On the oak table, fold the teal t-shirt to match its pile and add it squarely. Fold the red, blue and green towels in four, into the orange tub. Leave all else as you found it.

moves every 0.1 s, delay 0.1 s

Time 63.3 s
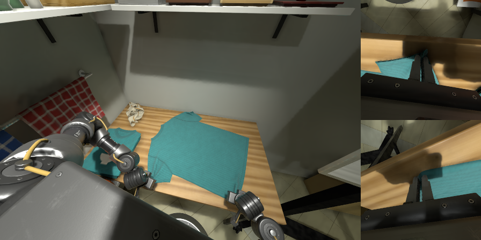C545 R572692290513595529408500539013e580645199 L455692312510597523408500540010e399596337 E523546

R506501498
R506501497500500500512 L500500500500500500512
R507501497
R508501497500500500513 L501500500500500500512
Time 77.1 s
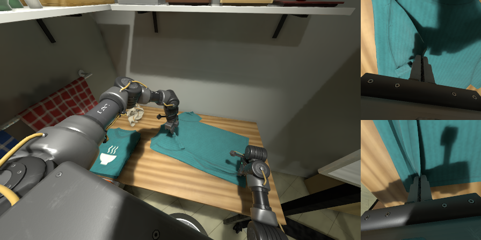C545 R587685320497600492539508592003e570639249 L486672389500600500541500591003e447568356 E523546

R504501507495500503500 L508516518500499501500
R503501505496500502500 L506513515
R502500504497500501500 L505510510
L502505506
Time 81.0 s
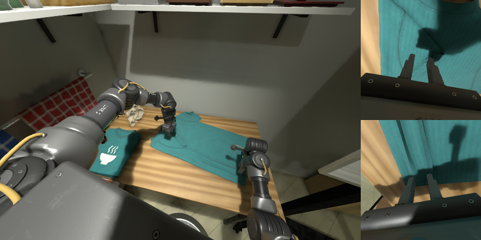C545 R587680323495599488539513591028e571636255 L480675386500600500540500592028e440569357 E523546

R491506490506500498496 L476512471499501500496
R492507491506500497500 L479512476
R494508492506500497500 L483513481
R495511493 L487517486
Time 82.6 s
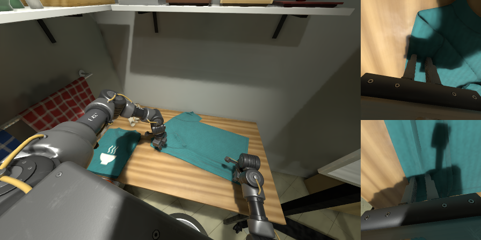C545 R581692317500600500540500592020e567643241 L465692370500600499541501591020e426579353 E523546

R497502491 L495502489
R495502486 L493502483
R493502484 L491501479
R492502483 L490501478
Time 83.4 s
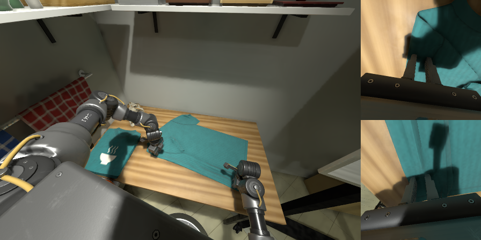C545 R577692308500600500540500592020e565645231 L460692358500600500541500591020e418579351 E523546

R499502497
hold
hold
R499502495 L497502494
R497502491 L495502488e495499499
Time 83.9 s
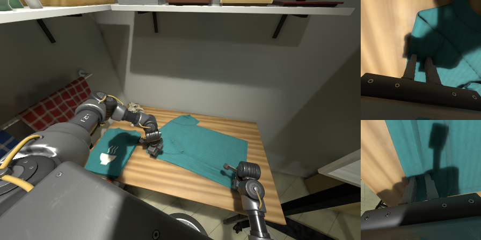C545 R577692307500600500540500592020e564646230 L460692357500600500541500591020e416579351 E523546

R495502487 L493501482e492499498
R494502484 L491501479500500500500e490500497
R493502482 L490502477
R492502482 L489502477
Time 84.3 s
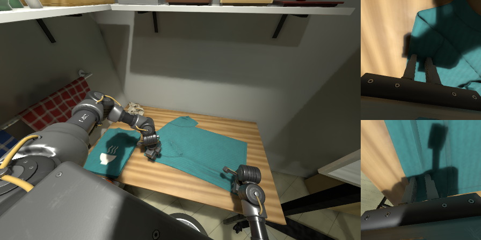C545 R575692302500600500540500592020e564646226 L457692350500600500540500591020e414579350 E523546

R492502483 L490501477
R494502484 L490501479
R495502487 L492501483
R496502490 L494501487
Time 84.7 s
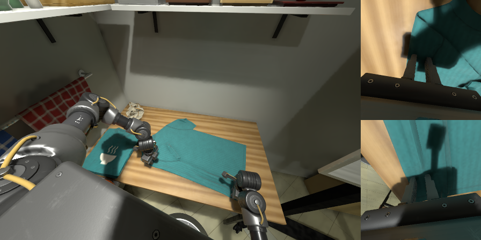C545 R572692296500600500540500592020e563647220 L453692342500600500540500591020e409580348 E523546

R498502494 L497501492
hold
hold
hold
hold
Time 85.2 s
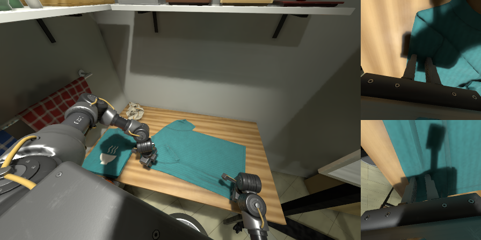C545 R571692294500600500540500592020e563647217 L452692340500600500540500591020e407580348 E523546

R500496500 L500495500
R500490500 L500489501
R501485502 L501484502
R502485504500500500503 L502483504500500500503
R505487509502500499500 L505485510502500499500
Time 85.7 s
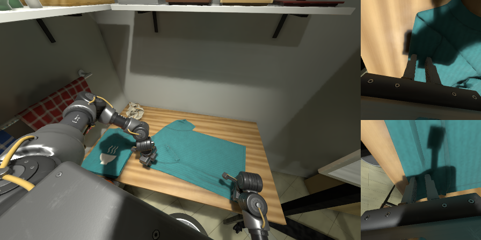C545 R571689294500600500540500592020e563647218 L452689340500600500540500591020e406578348 E523546

R508491514504500498505 L509488516504500499505e505491504
R514493523504500498500 L514490526504500498500e509490506
R520494531504500498503 L519491534504500498503
R524494539504500499500 L523492542504500498500
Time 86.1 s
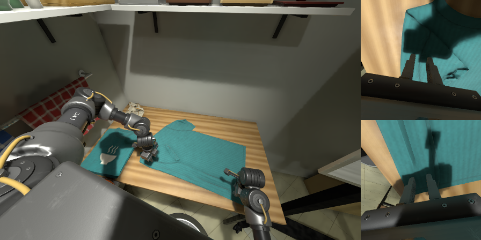C545 R575685300502600504540495592025e566647222 L456683346502600504540496591025e408574350 E523546

R527494543504500499503 L526492547504500499500
R528495545504500498500 L527493549504500499500
R529495545503500498500 L527493548503500499505e529495509
R527496543503500499500 L525494545503500499500e529495508
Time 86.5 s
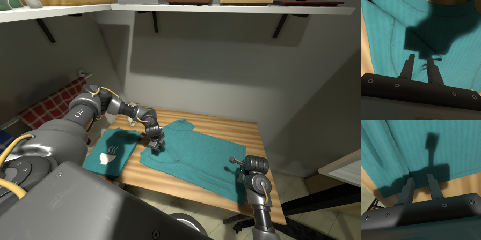C545 R585683316504600509539490591031e569644236 L466680364504600509540490591028e416572352 E523546

R525496539503500499505 L523495542503500499503
R521498531 L519497535
R515498524 L515498526501500499500
R508499514 L509498514
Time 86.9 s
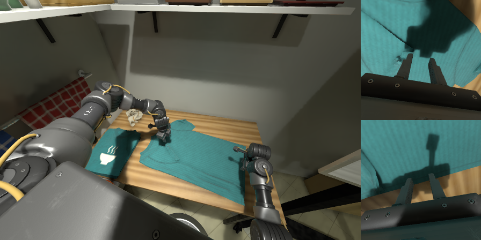C545 R595681331505599512539487591036e573638250 L475678381505599512540487591036e427571355 E523546

R503499505 L503499505
hold
hold
hold
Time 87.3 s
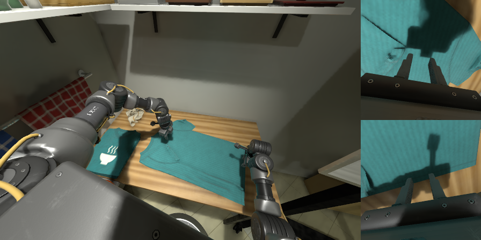C545 R597681335505599512539487591036e574636254 L477678385505599512540487591036e430571355 E523546

B504500500
B515500500
B529500499
R501502503500500500500 B542500499
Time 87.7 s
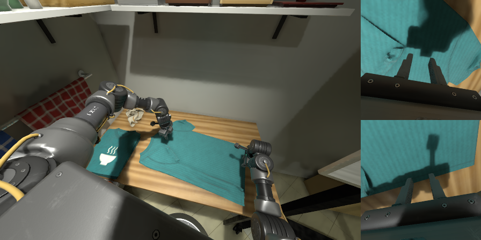C545 R598681336506599513539486591036e575637256 L478677385506599513540486591036e430571357 E523546

B551500499
B555500499
B553500499
B547500499
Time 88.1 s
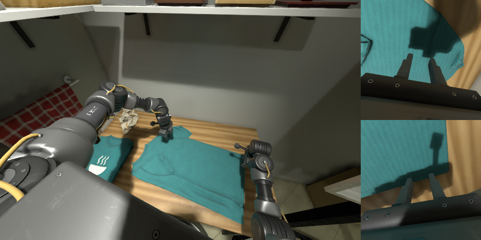C545 R597681335506599513539486591036e573637253 L477678384505599512540487591036e429571355 E523546

B537500499
B521500499
hold
hold
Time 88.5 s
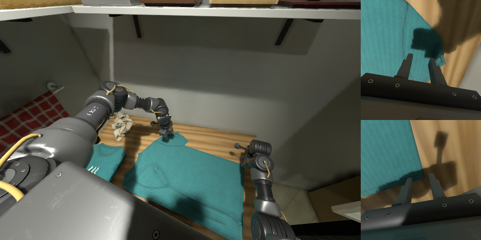C545 R597682334506599512539487591036e573636252 L477679384505599512540487591036e429571354 E523546

hold
hold
R501502502
hold
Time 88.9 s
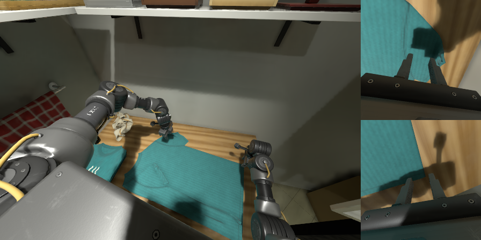C545 R597681336506599513539486591036e574637255 L477678385506599512540486591036e430571357 E523546

hold
hold
hold
hold
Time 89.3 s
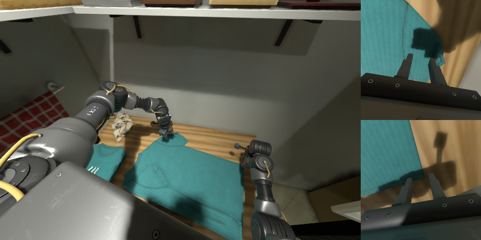C545 R597681335506599513539486591036e574637254 L477678385506599512540487591036e430571356 E523546

hold
R499503501498500501500 L503502506499500500503
R498506500496500502500 L506503510498500501504
R496508500494500502500 L510505515497500502500
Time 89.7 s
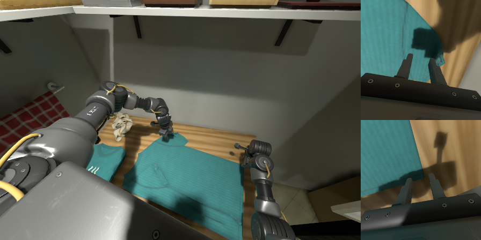C545 R597681335505599512539487591036e574636254 L478678385505599512540487591036e430571355 E523546

R496511501493500503500 L512507519496499502500
R497511501493500503500 L513507521496499502500
R497511501493500503500 L512507520496499502505
R497508500495500502500 L509505516497500502500
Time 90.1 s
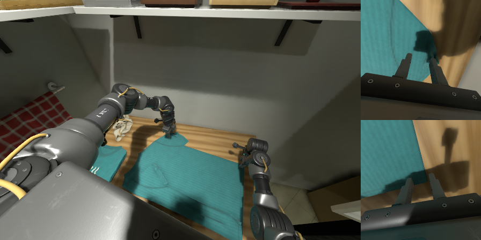C545 R596686335501600503540497592036e574634259 L482681392503600507540493592040e442575355 E523546

R496506500496500502500 L507503512498500501500
L504501507
hold
hold
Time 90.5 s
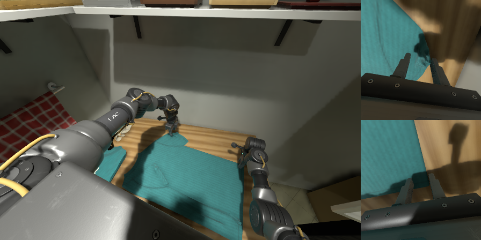C545 R594688336499600497540503592036e574632263 L485682398501600503539497592045e454578354 E523546

hold
hold
R501502499 L501503502500500500497
R502503499499500500500 L502507505499500501495
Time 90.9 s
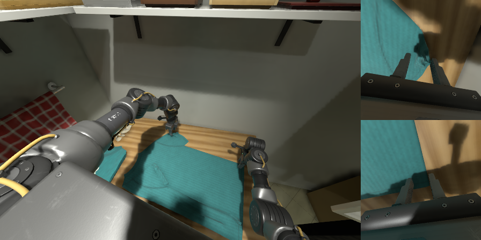C545 R594688336499600497540503592036e574632263 L485683398501600503539496592045e454578354 E523546

R503504499 L503511506498500501500
R504505499499500501500 L503512507498500501495
R503506498 L501515505499499501500e532525482
R502506499 L502512504499500501500
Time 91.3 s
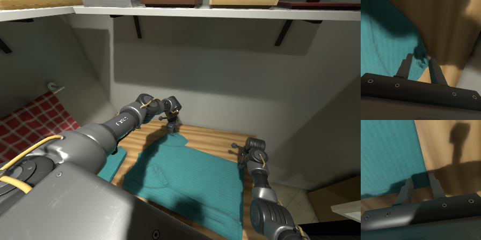C545 R595690335498600496540505592036e575631263 L486686400501600501539499592038e464585349 E523546

R500506500 L502511504
R500506500 L503510503
R500505500 L501510500
R500505500 L500508499e496502501
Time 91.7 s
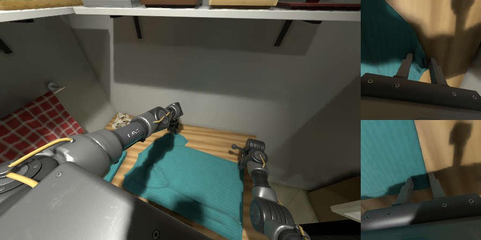C545 R596693335498600495540505592036e574631264 L487691401500600499540501592038e472594343 E523546

L500505499501500499500
L500502500
hold
R500502500499500500500
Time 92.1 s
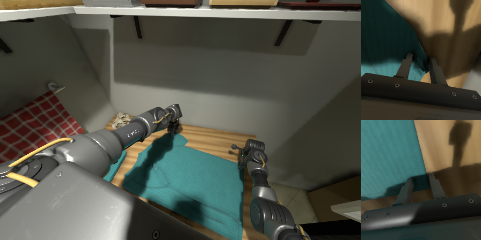C545 R596693335498600496540505592036e575631264 L487693401500600500540500592038e471594344 E523546

hold
hold
hold
R499502498500500500494 L499501500500500500491
R499502497500500500489 L499502499500500501490
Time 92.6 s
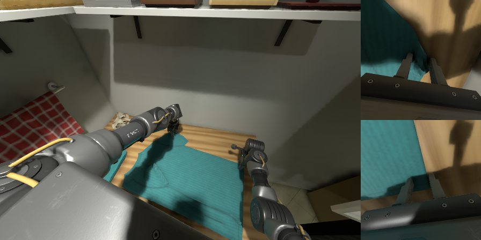C545 R596693335498600495540505592036e575631264 L487693401500600500540500592038e471594344 E523546

R498502496 L498502498500500501490
R499502496500500500490 L498502496
R499502496500500500490 L498502497500500500490
R499502497500500500496 L498502496500500500490
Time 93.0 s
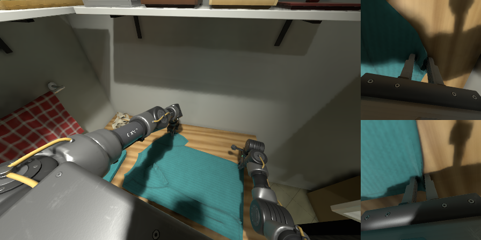C545 R595693334498600495540505592016e574632263 L486693401500600500540500592028e470593344 E523546

R499502497 L498502497500500500493
R499502496500500500494 L498502496500500500491
R498502495500500500494 L498502496500500500494
R498502495 L498502496
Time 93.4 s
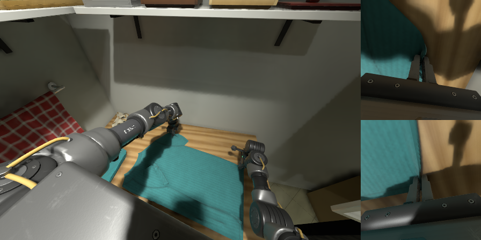C545 R595693333498600495539505592005e574633261 L486693399500600500540500592007e468590346 E523546

L498502496
hold
R499502499499500500490
hold
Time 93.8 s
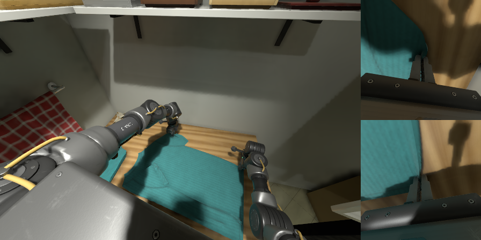C545 R595693332498600496539505592005e574633260 L485693398500600500539500592004e465588348 E523546

hold
R500502499
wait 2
R499499498501500500500 L499496497
R499496497503500499500 L498489495501500499500e476485512
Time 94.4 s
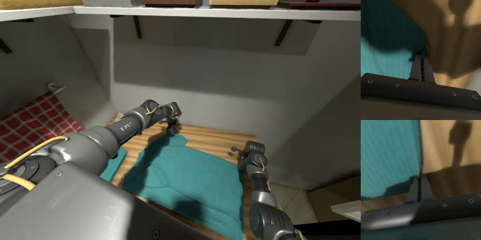C545 R595693332498600495539505592004e574633260 L485693398500600500539500592004e465588348 E523546

R499492496504500498500 L497480493502500499500e463477515
R498488495505500497500 L495474490503500499500
R497487493506500497500 L494471486503500498500
R497488492506500498500 L494471484503500498500
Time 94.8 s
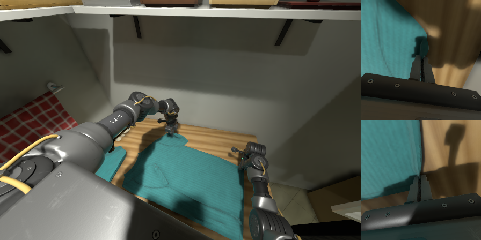C545 R594690330500600500539500592004e573636255 L484686395501600503539497592004e452580353 E523546

R498489492506500498500 L494473482503500498500
R497490492506500498500 L494475481503500498500
R497490491506500497500 L492477479504500498500
R495491489507500497500 L491478476505500498500
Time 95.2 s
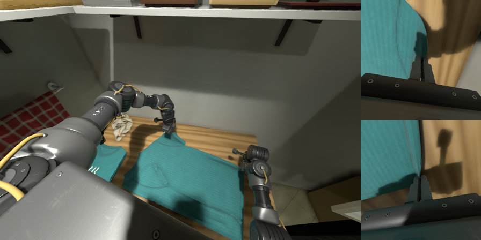C545 R593685327503600508539491591004e571640248 L481675388503600508539491592004e436571356 E523546

R495491487507500497500 L490478472506500497500
R495491485507500497500 L489478468506500497500e466485496
R495492484507500497500 L487479466507500497500e468485495
R494493483507500497500 L487481464507500497500
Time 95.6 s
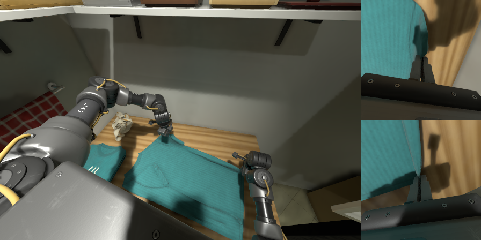C545 R591681322508598518539481590004e571643238 L477666378507598516539482591004e422565355 E523546

R494495483507500497500 L487486464506500497500
R493496484507500497500 L487491465506500497500
R494499484507500497500 L487498467506500498500
R494500485507500498500 L487503467507500497500
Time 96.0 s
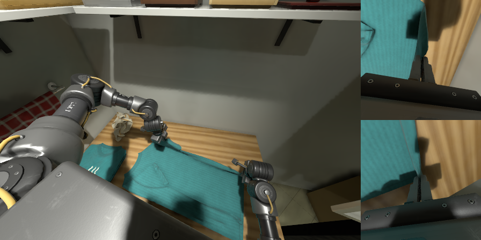C545 R588679316512596527538471588004e571646226 L472660364511596526537472588004e411562353 E523546

R495502485507500498500 L488507467507500497500
R494504484506500497500 L487510467507500497500
R494505484506500497500 L488513468507501497500
R494505485507499497500 L489515469507500497500e483525488
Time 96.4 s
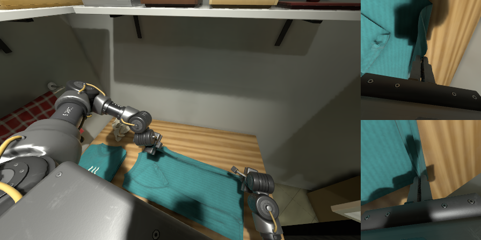C545 R586680310516592536537461585004e574647214 L467662350515592535536462585004e405568350 E523546

R494504487507499498500 L491515472507500497500e478528483
R495504488507500497500 L492514476507500497500e465531473
R496504490506500498500 L494512480506500497500e456533461
R498504492504500498500e532489492 L495509486504500498500e455532455
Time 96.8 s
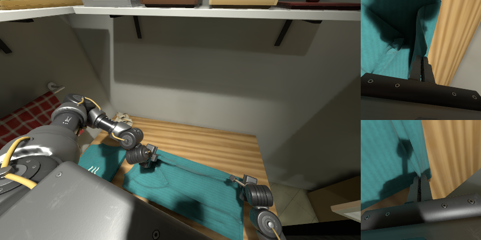C545 R583682304519588544535452581004e585644204 L463668339519588544535452581004e396579342 E523546

R496503493503500499500e523492496 L498507489503501498500e462533454
R498502495503500499500e526491500 L498506492503501498500e470535454
R498503495503500499500e520492501 L498506494504501498500e480537455
R498504494503500499500e522490503 L496508495504500498500e488541454
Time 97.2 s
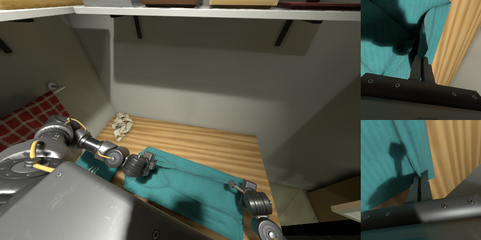C545 R582683301521585548534447578004e596640202 L461672333521586547534449579004e382593326 E523546

R497506492504500498500e524489505 L494514492506500498500e495545451
R497507491505500498500e521490506 L491518489507500498500e500542455
R497507490505500498500e512494503 L491519489508500498500
R498506491505500498500e505498500 L494517491507500498500
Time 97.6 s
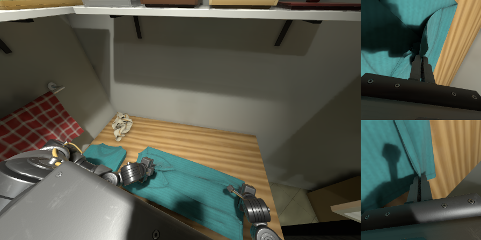C545 R581685298522582553532443575004e605636204 L459678328522583551533444576004e379608308 E523546

R499504495503500498500e501500500 L497512494505500498500
hold
hold
L501500501501500500500
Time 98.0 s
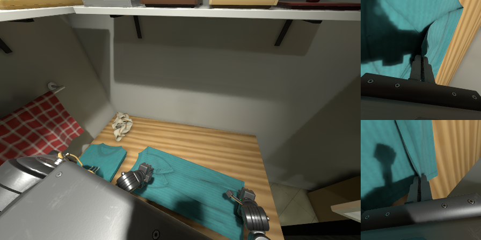C545 R580687296524579556531439573004e606635204 L457682325524579556531439573004e379614302 E523546

hold
hold
hold
hold
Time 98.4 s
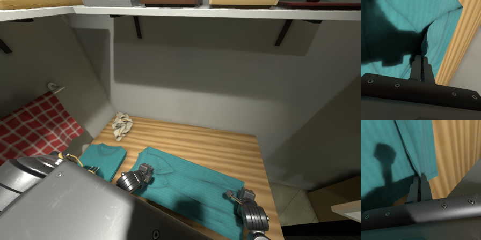C545 R580687296524579556531439573004e606636204 L457682325524579557531438572004e379614301 E523546

hold
R500501498 L499501497
R499502497 L498503493
R498502495 L496505490
R498502495 L495506488
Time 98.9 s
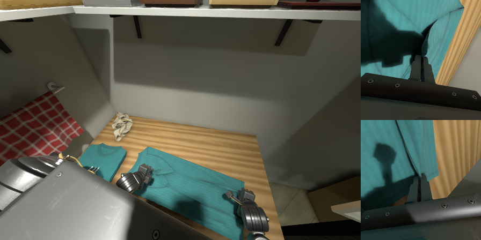C545 R580687295524579556531439573004e606636204 L456683324524579557531438572004e379615300 E523546

R498502495501500500500 L496505489
R499502496 L497504491
hold
hold
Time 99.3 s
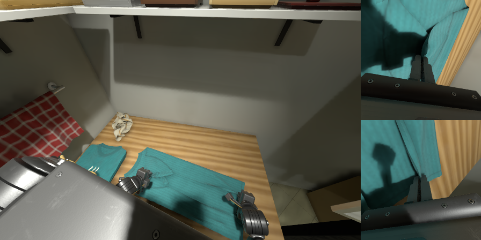C545 R579688293524579557531438572004e605636202 L455685320524579557531438572004e379616297 E523546

hold
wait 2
R500499500500500500514 L500499500500500500514
R500498500500500500532 L500498499500500500532
R499496499 L500496499
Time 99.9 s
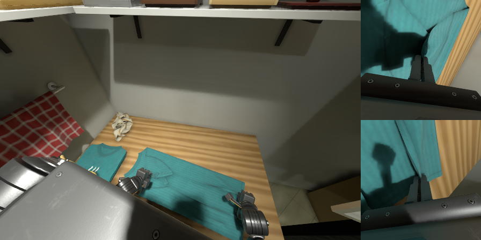C545 R579688293524579556531439572004e605636202 L455685320524579557531438572007e379616297 E523546

R499495498 L500495498
R499494497 L499494497
R499493497 L498493497e496500492
R498491496 L498490496e494501486
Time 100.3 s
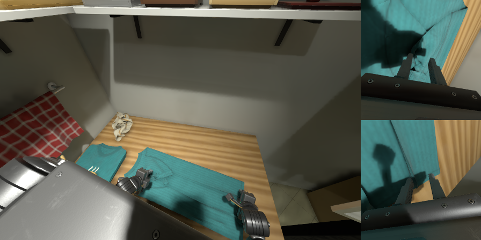C545 R579686293524579557531439572036e605636202 L454683319524579557531438572036e379617296 E523546

R497487495 L498487495e494502481
R498482496e483508501 L498483495e494503478
R499480497e473512499 L498480496e495504477
R499482498e469513498 L499482497e497505479
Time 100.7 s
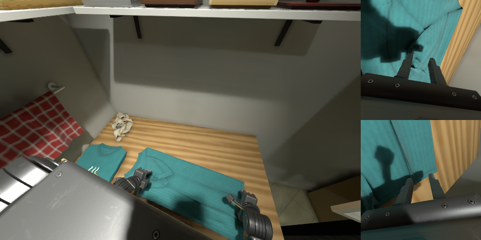C545 R578681291524579557531438572036e602638202 L454678317524579556531439572036e376617289 E523546

R500487498e472511499 L500486499e499505484
R501493499 L500492500e500503490
hold
hold
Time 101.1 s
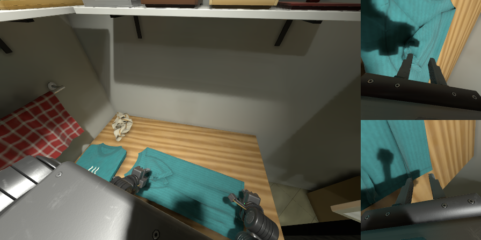C545 R578675290524579557531439573036e593641202 L453672317524579556531439572036e375619283 E523546

hold
hold
R500498500e498499500 L500498500
R500491500e498492500 L500491500e500491500
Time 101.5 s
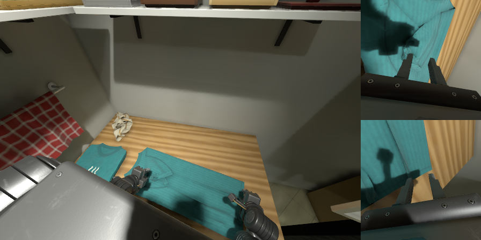C545 R578675290524579557531439572036e592642202 L453672317524579557531438572036e375619282 E523546

R500482500e498484500 L500482500e500483500
R500476499e495480501 L500475500e500478499
R500474499e489481499 L500474499e501479498
R499477500e496479501 L500477499e500479499
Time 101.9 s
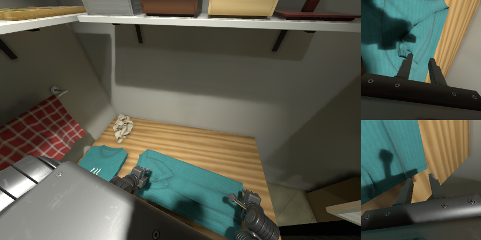C545 R578674290524579556531439572036e591643202 L453671317524579557531438572036e375620282 E523546

R499484500e508477500 L500484500e499478502
R501493500e510485500 Le499487503
Re504495500
hold
